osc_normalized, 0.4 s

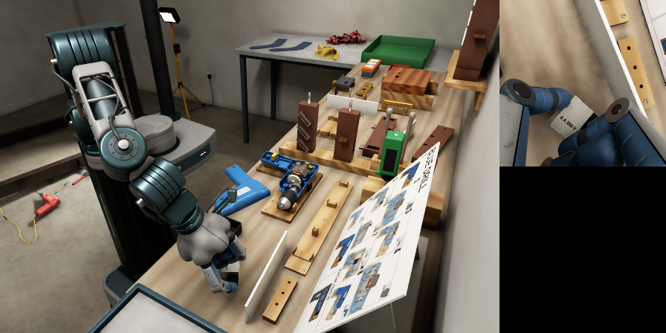R 550 -201 56, 28 30 -91, 59 -80 -8, 46, tips 0 -30 157, -16 0 121, 0 35 159, 23 0 94. Base. Camera 884 -537 624, -53 65 -55, 79 62 -3

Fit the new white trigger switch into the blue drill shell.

[-0.054, 0.111, 0.236, -0.071, -0.009, -0.023, 0.61, 0.000, 0.000, 0.000, 0.000, 0.000, 0.000, 0.000, 0.000, 0.000, 0.000, 0.000, 0.000, 0.000, 0.000, 0.000]
